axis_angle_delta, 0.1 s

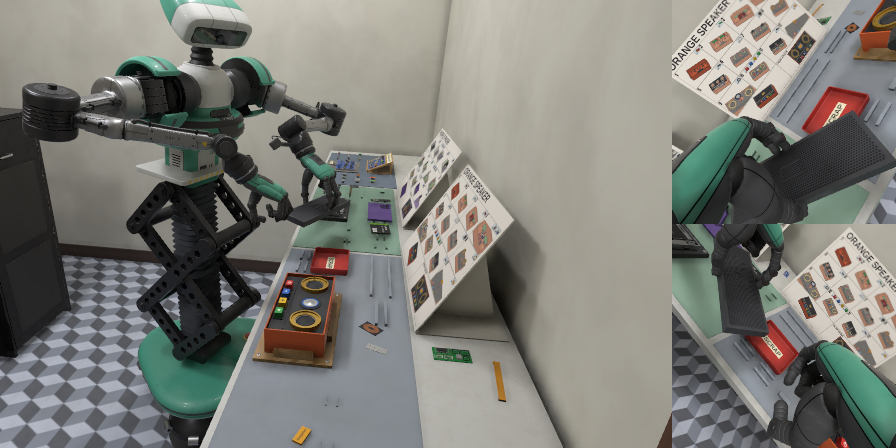R 406 -214 929, 0 0 -100, 77 64 0, 10, tips 18 29 107, 18 64 108, 6 44 74, -10 41 66, -21 39 60. L 427 -2 926, 0 0 -100, -100 9 0, 63, tips 15 -7 125, 24 -83 126, 7 -87 125, -10 -43 56, -22 -42 51. Base. Camera 969 -1083 1347, -38 85 -37, 90 43 5

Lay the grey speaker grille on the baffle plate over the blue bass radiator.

right position: 0.0 -0.1 0.0; rotation: 0.96 0.29 0.02 0.1; gripper: 1.0; thumb: 0.0 0.1 0.0; index: 0.0 -0.1 0.0; middle: 0.0 0.0 0.0; ring: 0.0 0.0 0.0; little: 0.0 0.0 0.0
left position: 0.0 -0.1 0.0; rotation: 0.92 0.40 0.05 0.1; gripper: 4.9; thumb: -0.1 -1.5 0.0; index: 0.0 0.5 0.0; middle: 0.0 1.1 -0.2; ring: 0.0 0.0 0.0; little: 0.0 0.0 0.0
base: 0.9 -5.5 2.4
